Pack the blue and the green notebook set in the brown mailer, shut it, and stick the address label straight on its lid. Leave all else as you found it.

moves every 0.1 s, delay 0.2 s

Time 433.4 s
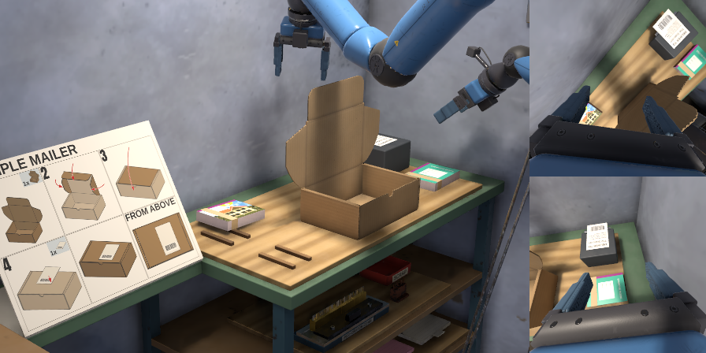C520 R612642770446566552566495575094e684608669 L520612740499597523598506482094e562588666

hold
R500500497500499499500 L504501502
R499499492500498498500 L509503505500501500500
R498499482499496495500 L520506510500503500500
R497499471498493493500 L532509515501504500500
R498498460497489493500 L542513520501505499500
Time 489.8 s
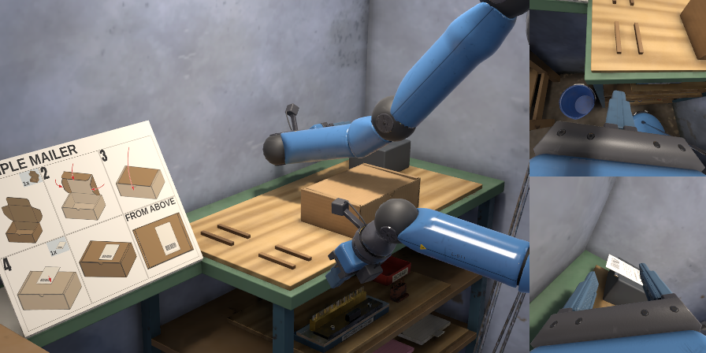C520 R548660781568505574556432453074e568624696 L531680616460574554581500559000e624640547

hold
hold
R503500503501500500500
R505499507
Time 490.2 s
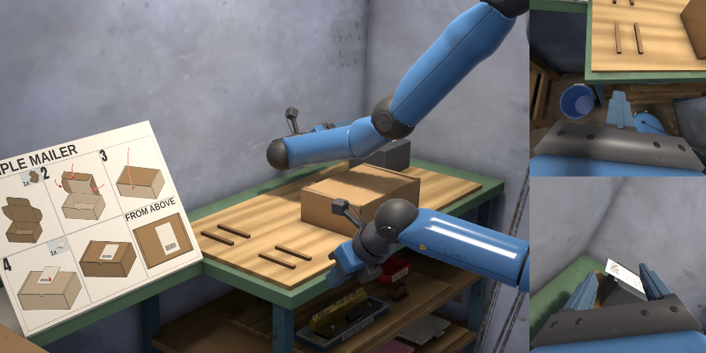C520 R549659783566500575553429453074e568624697 L530680616460574554581500559000e624640547

R508498511
R511498514
R513499514
R512500513
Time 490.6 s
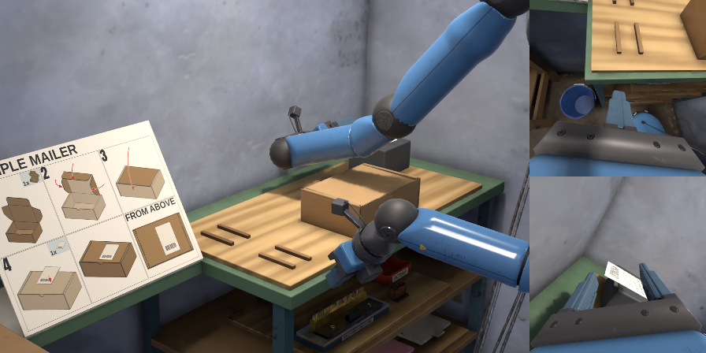C520 R552659786566500575553430453074e569624698 L530680616460574554581500559000e624640547

R510500511
R507499508
hold
R501500501
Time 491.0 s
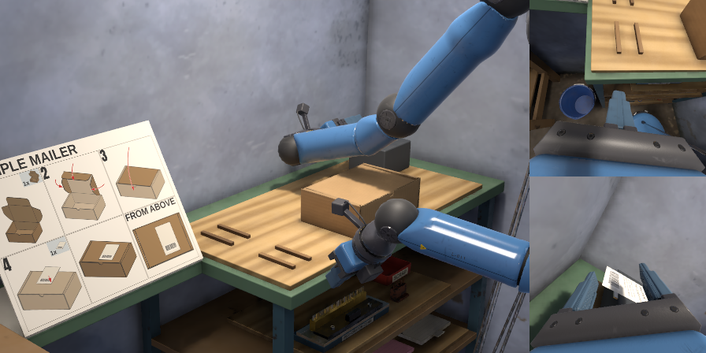C520 R556659792566500575553430453074e571624700 L531680616460574554581500559000e624640547

hold
R500499500500500500460
R500499500500500500460
R500500500500500500460
R500500500500500500460
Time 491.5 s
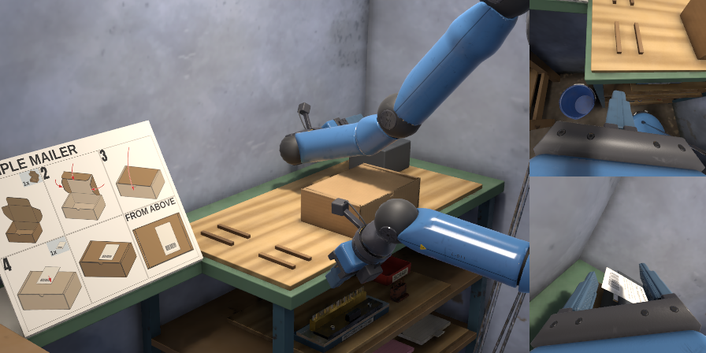C520 R557659792566500575553430453074e572624701 L530680616460574554581500559000e624640547

R500500500500500500460
R502501497499500499460
hold
R504501496500501500500
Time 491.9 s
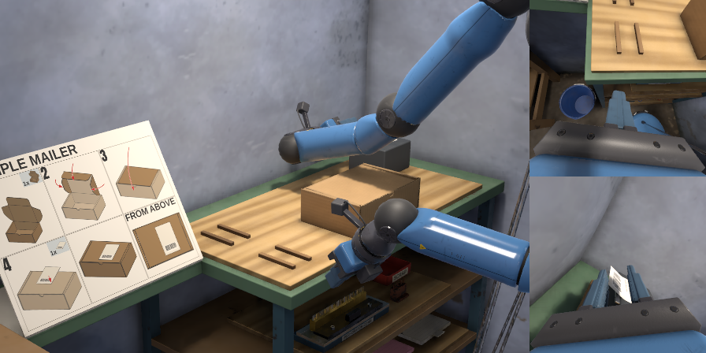C520 R556659793566500575554430453034e571624701 L530681616460574554581500559000e624640547

hold
hold
hold
hold
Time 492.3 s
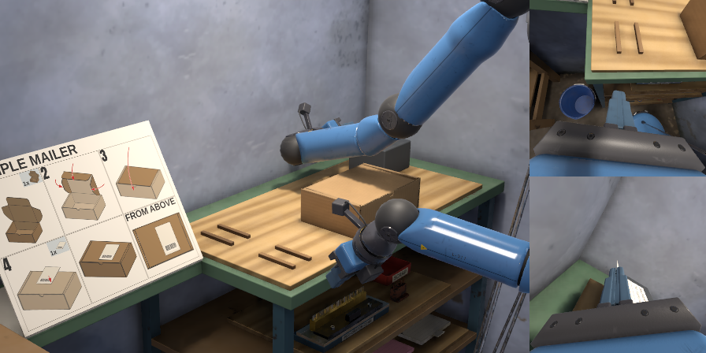C520 R557659792566499575553430453000e572625700 L531680616460574554581500559000e624640547

hold
hold
R500497500
R501493500
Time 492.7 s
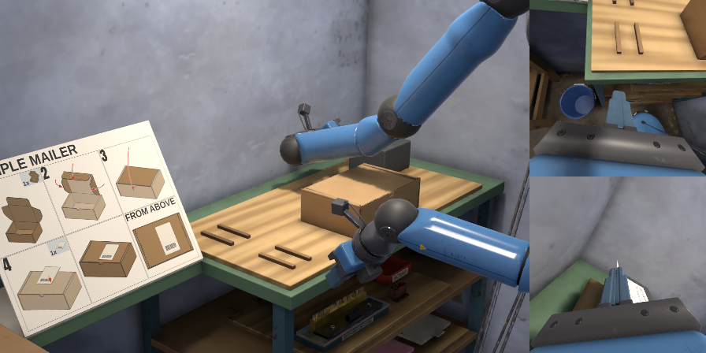C520 R557659792566499575553430453000e572625700 L530680616460574554581500559000e624640547

R502487499
R503482497
R505480495
R507481494
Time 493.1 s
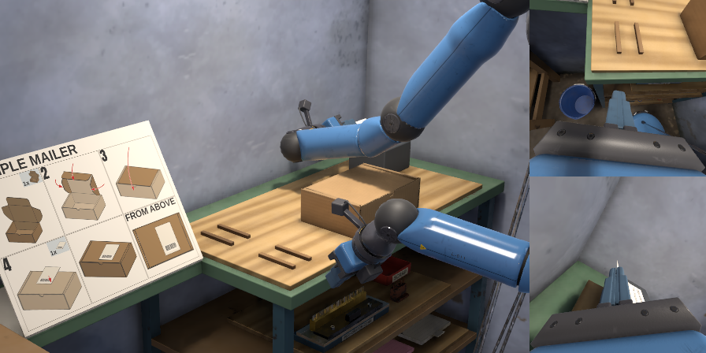C520 R557656792566500575553430453000e574626699 L530681616460574554581500559000e624640547

R509482492
R510483491
R509482492
R507480494
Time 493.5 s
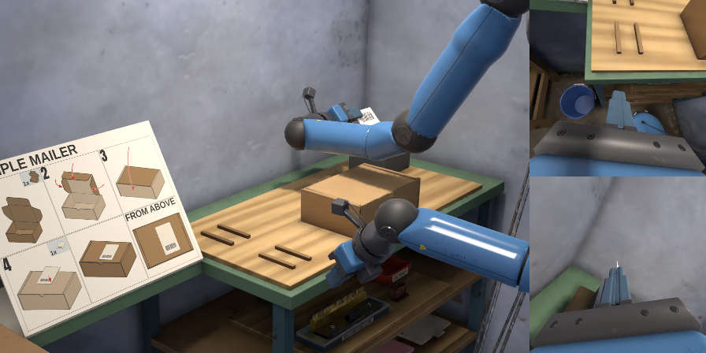C520 R560647790566500575553430453000e580631693 L530680616460574554581500559000e624640547

R505481496
R502485498
R501490499
hold
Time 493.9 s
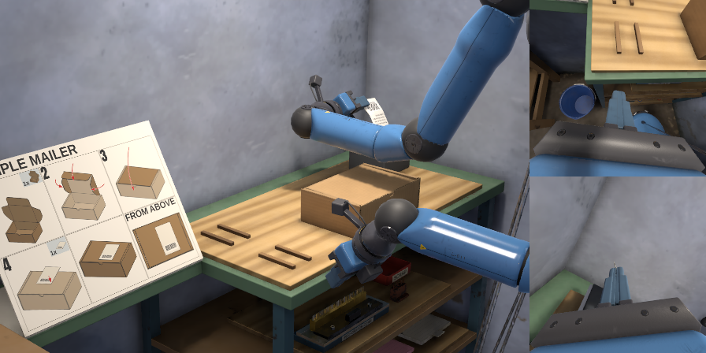C520 R563639787566500575553430453000e584634690 L531680616460574554581500559000e624640547

R500499500
hold
hold
R500498500501501502500 L497495498500501500500
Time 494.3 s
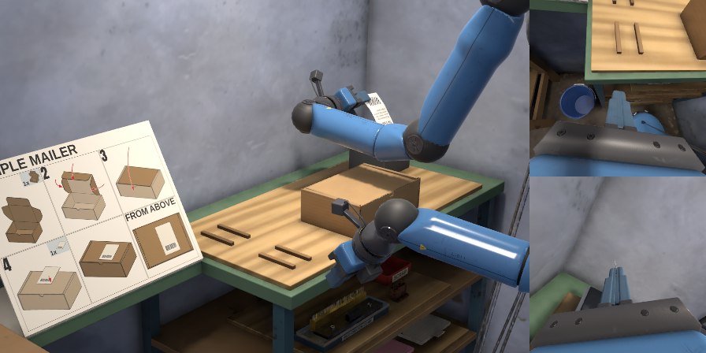C520 R563637787566499575553430453000e584634689 L530680616460574554581500559000e624640547

R499497499502501504500 L493490497500502500500
R498495497505502508500 L486482495500504500500
R498492496508503512500 L479474493500507500500
R497490495510505516500 L474466491500509500500
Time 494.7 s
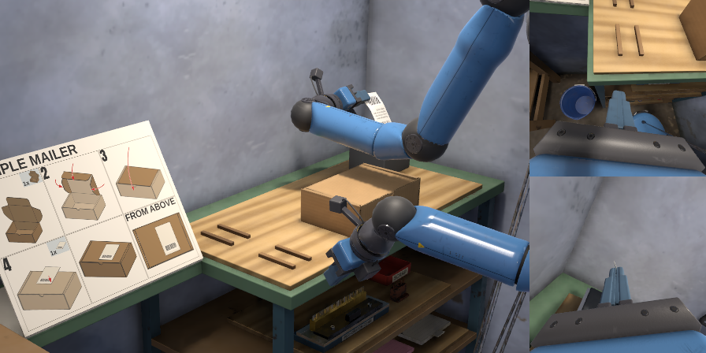C520 R563636786567500574555432451000e584634690 L529678615461574555581500558000e624641548

R497489494511506518500 L472464490499509499500
R498492496507504512500 L482476493499506500500
R499498498502501504500 L494492498500502500500
hold
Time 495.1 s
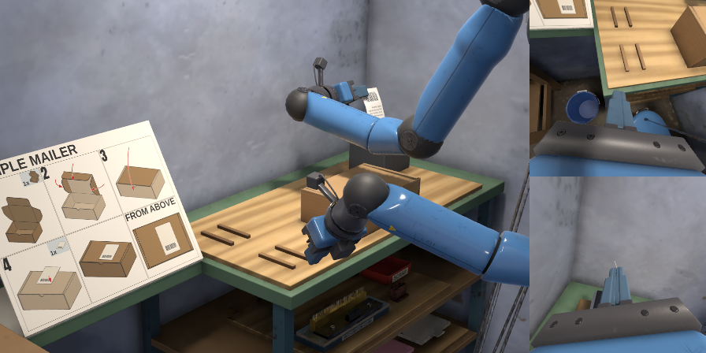C520 R562632784571506570564454439000e581633691 L519665612468574559588500548000e611643555

hold
R501500500500500500500
R500500500
L499501500
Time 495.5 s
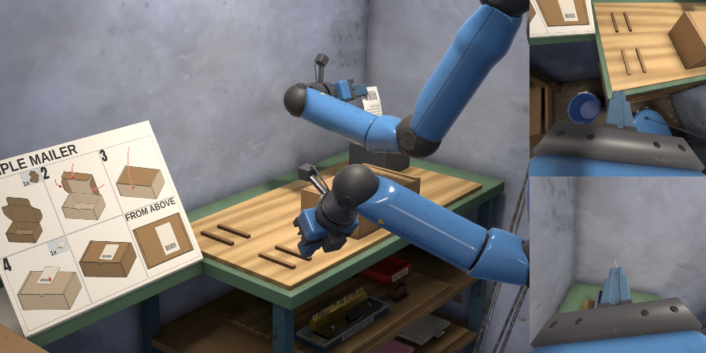C520 R562631784571507570565457438000e581632691 L517663611469574559589500546000e609643556

hold
hold
hold
R498496496506503512500 L487482495500505500500
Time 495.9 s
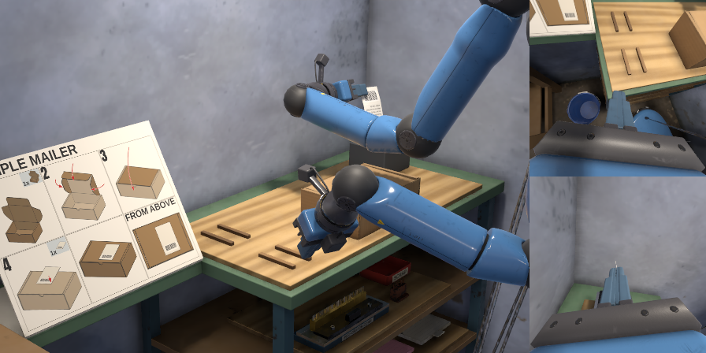C520 R562632784571507570565457438000e581633691 L517663611469574559589500546000e609643556

R495493492512506523500 L474465490500509500500
R492493490513507527500 L471464489500509500500
R492496490512507528500 L476471491500508499500
R493499490511507528500 L484479494500506500500
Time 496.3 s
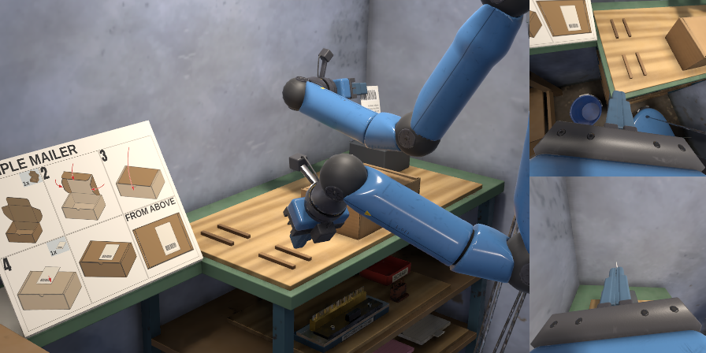C520 R561630782573514567568475432000e579632692 L512655609473574561592500540000e600643558

R493501490510507528500 L492486496500504500500
R493502490510507529500 L498493498
R491503490510508529500
R490505489509508528500
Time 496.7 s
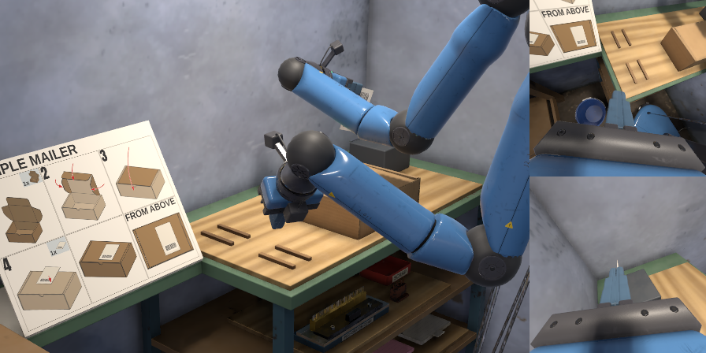C520 R557629778569533564563516424000e577631692 L504646606479574564595500531000e586641559

R489505489508507528500
R489505489508508529500
R489505488507509529500
R489505488507509529500
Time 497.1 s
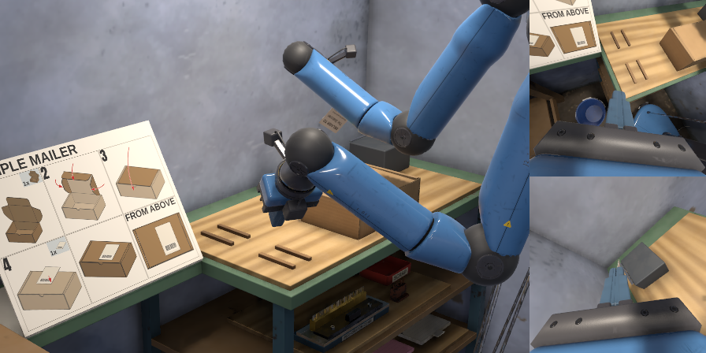C520 R553631773557553563539550422000e578631691 L504645606479574564595500531000e585641559

R489505488506510528500
R488505487505511528500
R487504486504511529500
R486503486502512529500
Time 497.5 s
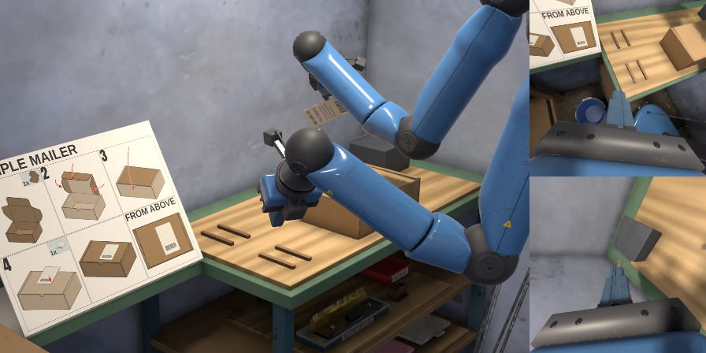C520 R548634768539568562502567426000e580633689 L504645606479574564595500531000e585641559

R486502486501512528500
R486501486500513527500 L500499500
R486501485498514527500
R485500485496515527500
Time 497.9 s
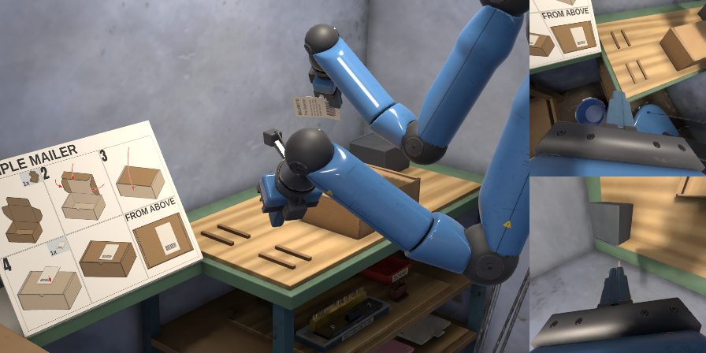C520 R543635762520577560465563431000e584635686 L504645606479574564595500531000e585641559

R485499485495515527500 L500500500
R484497485494515526500
R484496484493516526500
R484495483491516525500
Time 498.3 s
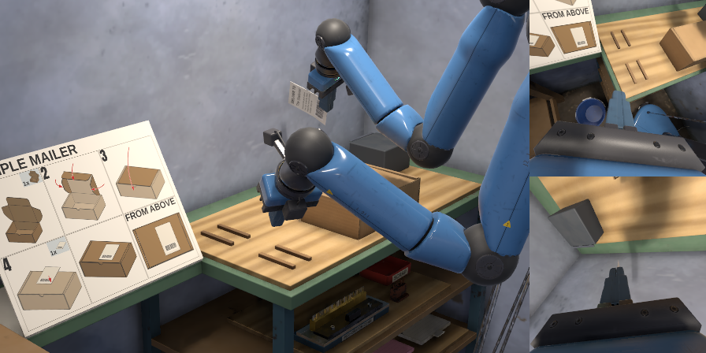C520 R535635754496584554425534443000e586636685 L504645606479574564595500531000e585640559

R484494483489516524500
R484493483488517523500
R484492483487517523500
R484491482486517522500
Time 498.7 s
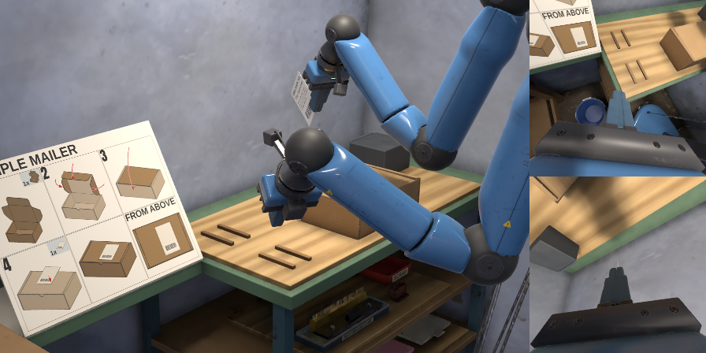C520 R528633747476586546408495462000e588637684 L504645606479574564595500531000e585640559

R484490482484517521500
R484489482483517520500
R484487482483517520500
R484487482482516519500
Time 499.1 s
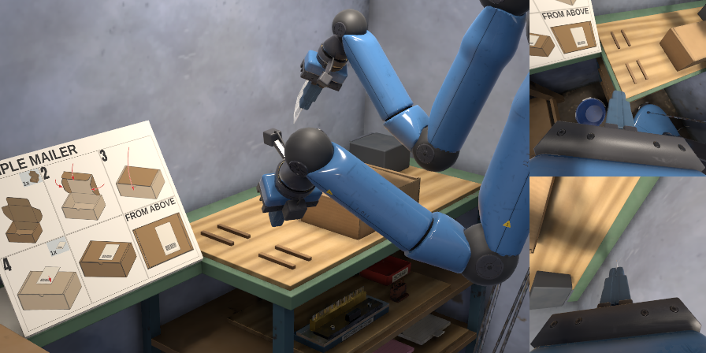C520 R521629739459584536409459492000e589637684 L504645606479574564595500531000e585640559

R485487481481516518500
R485486482481516518500
R485485482481516518500
R485485482480516518500
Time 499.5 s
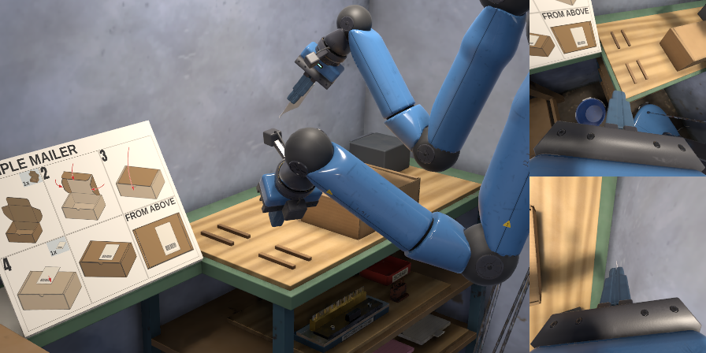C520 R514623731443578526427438528000e589637683 L504645606479574564595500531000e585640559

R485485482480516518500
R486484482479516518500
R486484483479515517500
R486483484479515517500
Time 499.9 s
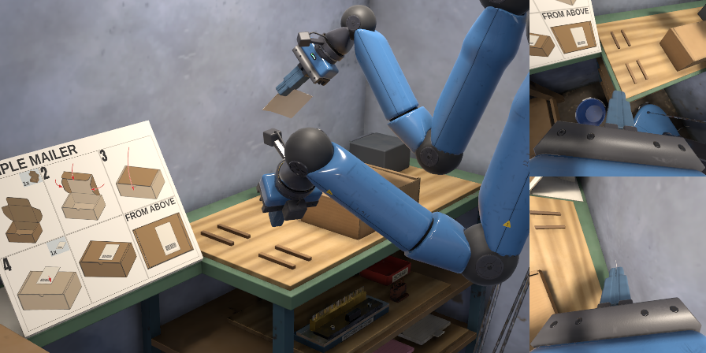C520 R508618724431569520452435558000e590638681 L504645606479574564595500531000e585640559

R486484484479515517500
R488485485481514516500
R489486487483513515500
R491489489485510513500
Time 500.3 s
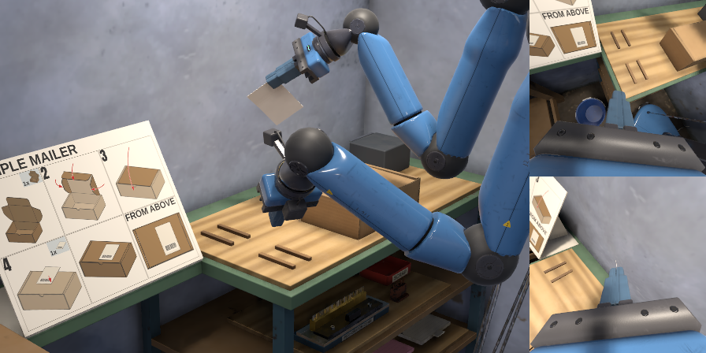C520 R501610716418554518488453587000e593640677 L504645606479574564595500531000e585640559

R494491492488508510500
R496494495492505506500
R498497497495503504500
R499498499
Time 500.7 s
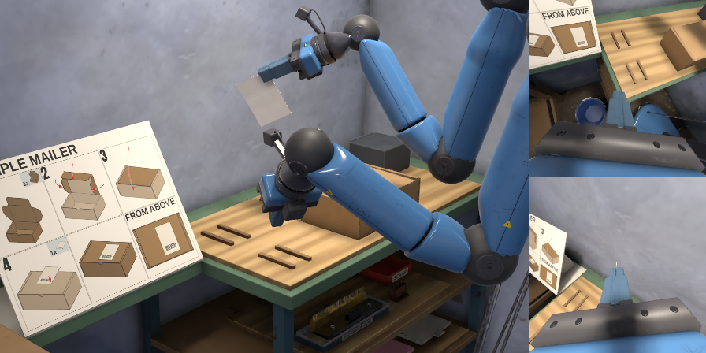C520 R497605711412542521510474596000e595641674 L504645606479574564595500531000e585640559

hold
hold
hold
B500498497
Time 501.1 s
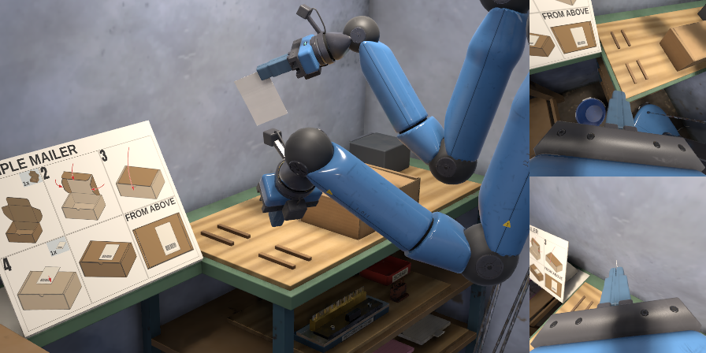C520 R496604710411540521514479597000e595641673 L504645606479574564595500531000e585640559

B499493487
B497485473
R501501503 B495477459
B494471447
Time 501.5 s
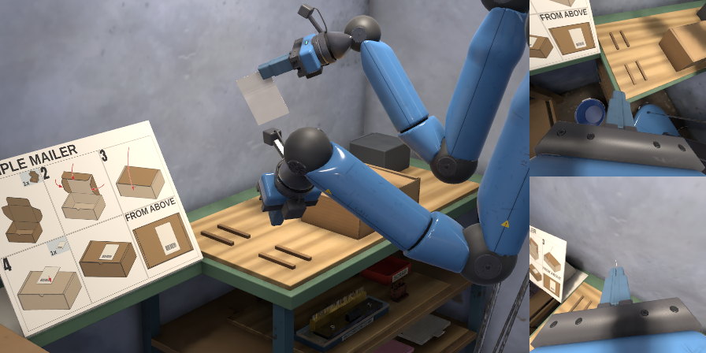C520 R498603713411540523515479596000e597641675 L504645608480574564596500530000e585640561

B493466438
B492463431
B491461429
B491462429
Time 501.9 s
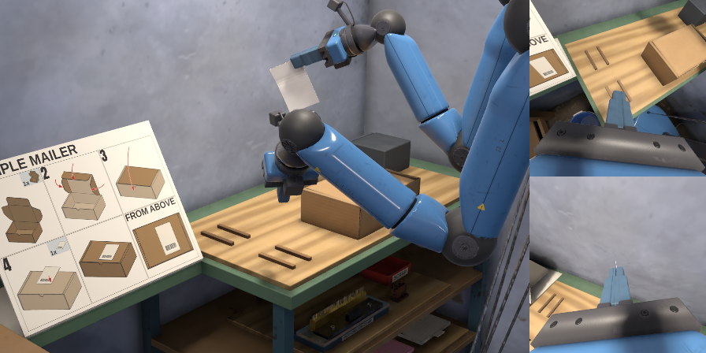C520 R515604739415540534528479594000e611641691 L508645635489574566599500517000e581640581

B492464432
B493467438
B494472447
B496478459
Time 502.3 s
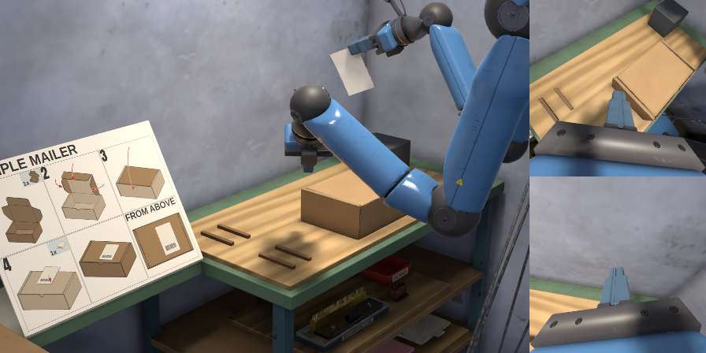C520 R552604777424540551547479586000e635641709 L522645677503574567600500496000e582640608

B498486473
B499493488
hold
hold
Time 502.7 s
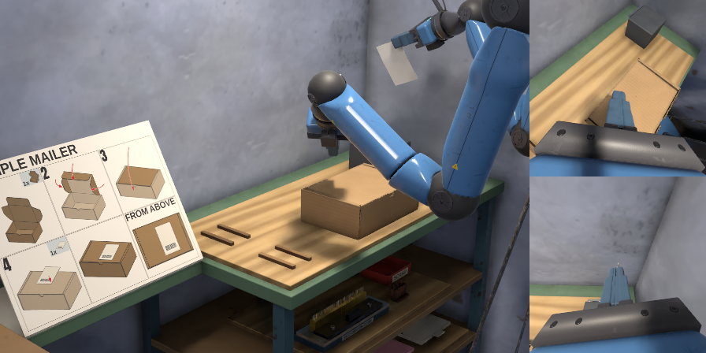C520 R583604799433540562560479578000e650641718 L538645705513575565598500480000e585640624

hold
hold
hold
hold
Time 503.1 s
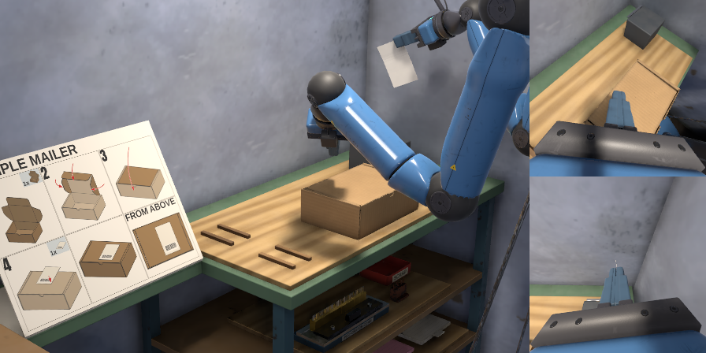C520 R583604798433540563560479577000e651641718 L537645705514574566598500480000e585640624

hold
hold
R498501497501498500500
R498503494502495501500
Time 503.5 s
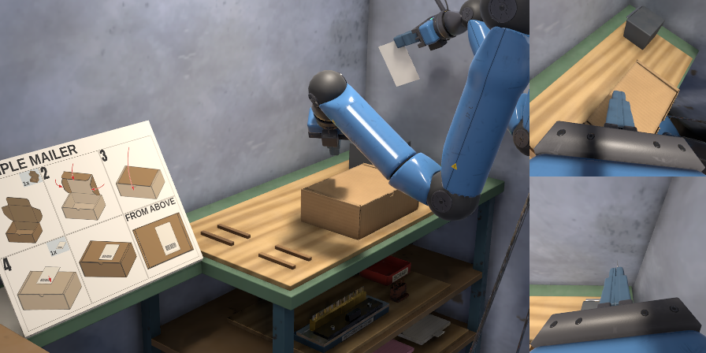C520 R583604799433540563560479577000e651641718 L538645705514574566598500480000e585640624

R497506490504491502500
R495509484505487503500
R491512474507482504500
R488515464509478505500
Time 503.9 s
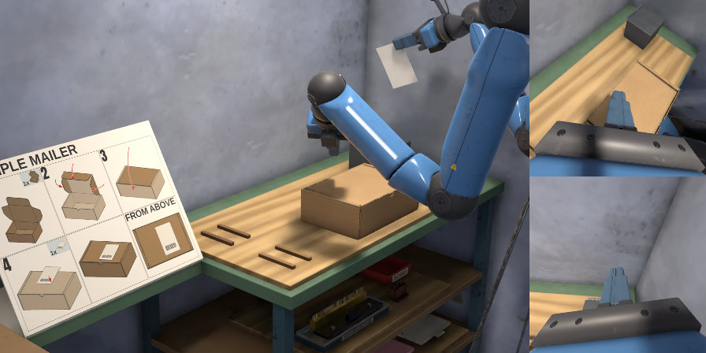C520 R582605797429538560556478580000e653641715 L538645705514574566598500480000e585640624

R486518454511475506500
R485519447512473506500
R485519444512472507500
R485521442512472508500 L500500500
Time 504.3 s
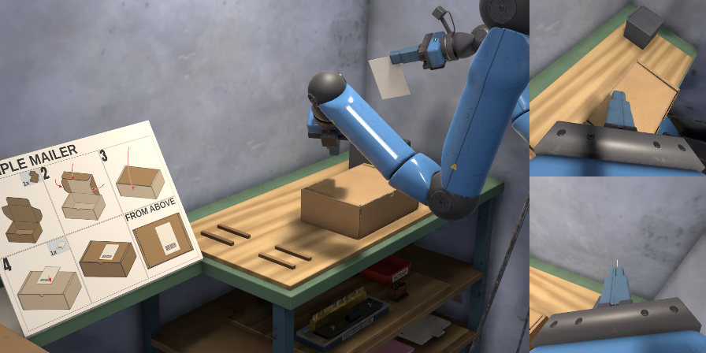C520 R578611784413527541533470590000e661643702 L538645705514574566598500480000e585640624

R485521441512472508500
R486521440512472508500
R488522440513472509500
R489522441513472509500
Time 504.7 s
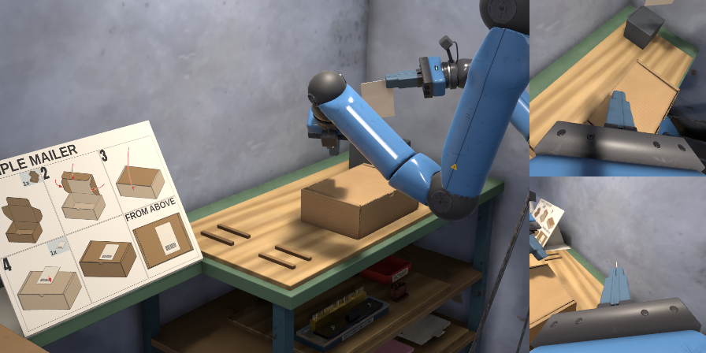C520 R571621756401510501496453588000e668642691 L538645705514574566598500480000e585640624

R490522443512471509500
R491522445512472509500
R493522452512474508500
R495520459511476507500
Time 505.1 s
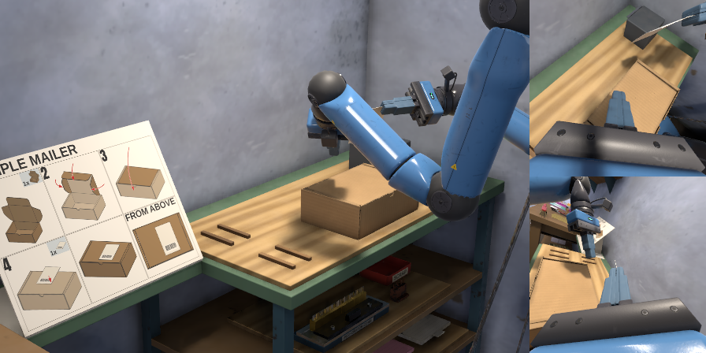C520 R566630731407500462471435571000e670642691 L538645705514574566598500480000e585640624

R497517469509480506500
R498514478507484505500
R499509487505489503500
R500505493504493501500
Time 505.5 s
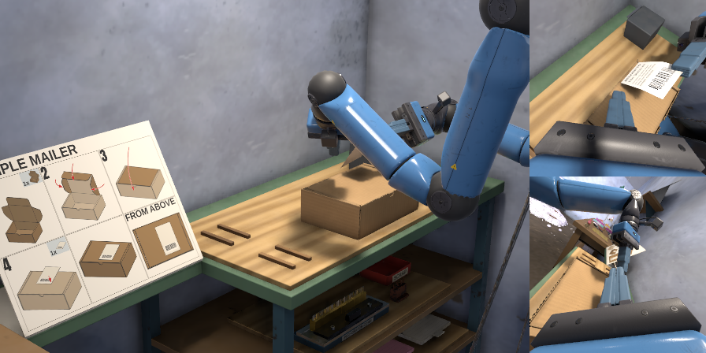C520 R564639713425499433459422547000e666643697 L538645705514574566598500480000e585640624

R500502496
hold
hold
hold
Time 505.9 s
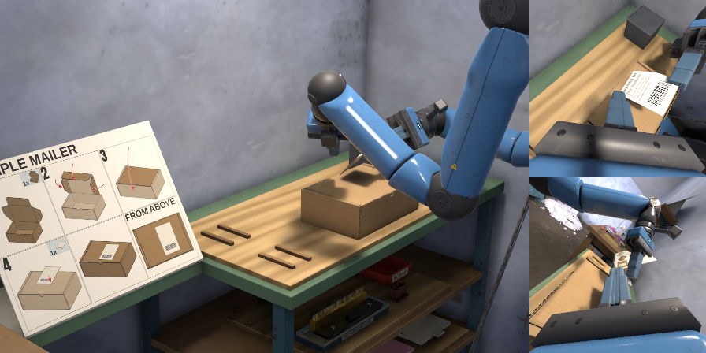C520 R563642709433500425457418538000e663643700 L538645705514574566598500480000e585640624

hold
R501504501 L502501502
R502509501 L506503505
R503512499 L510506508
R505514497499500501500 L514508511
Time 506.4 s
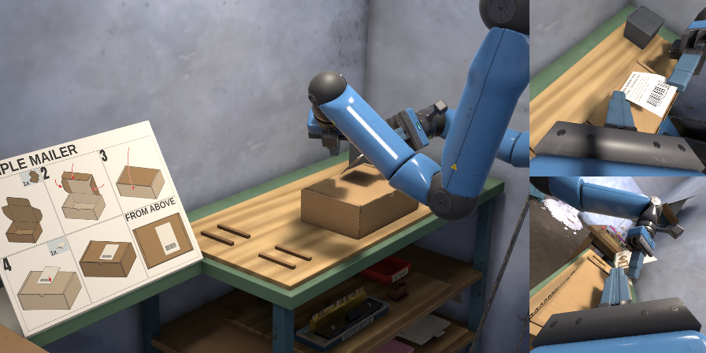C520 R563643709434501425457418538000e663643700 L538646706514574566598500480000e586641624

R507515495 L516510513
R508515493 L516510513
R507515494 L515510512
R505515495 L514511511
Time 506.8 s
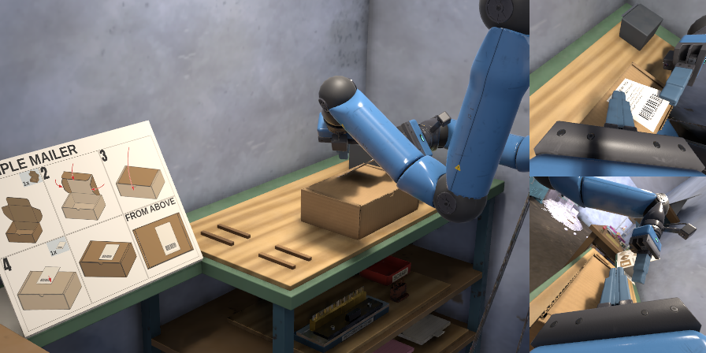C520 R565648708434499425458418539000e664643699 L543649710514574566598500480000e589641624

R504514496 L510512508
R503513497 L505512504
R502511498 L502511500
R501509499 L501508499
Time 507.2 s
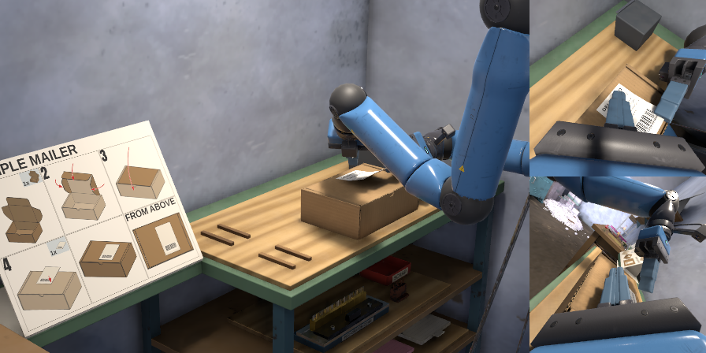C520 R568656706434499425458418539000e666643697 L549655715514574566598500480000e592642623

R501505499 L501504500
hold
hold
hold
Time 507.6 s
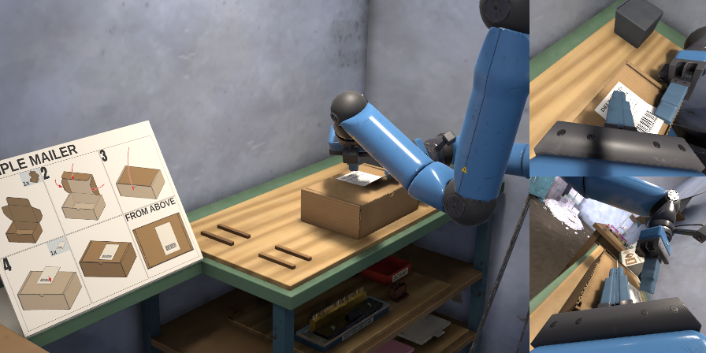C520 R568659705434499425458418539000e666643697 L550658715514574566598500480000e593642621

hold
hold
R500500500 L500499499
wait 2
L500499500
hold
L500500500
L500506500
L500511500
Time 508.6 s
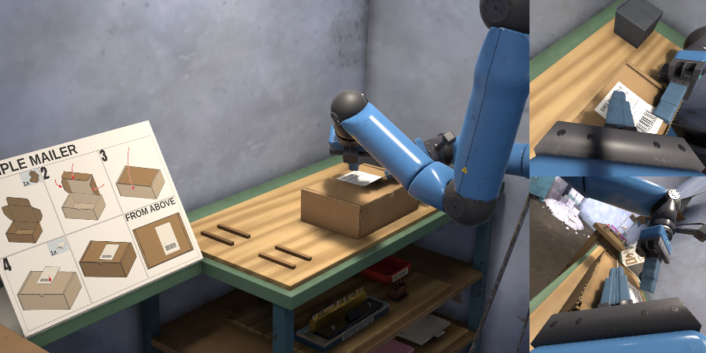C520 R568659705434499425457418538000e666643697 L550658715514574566598500480000e593642621

L500512500
R500500500500500500516 L500511500
L500507500
hold
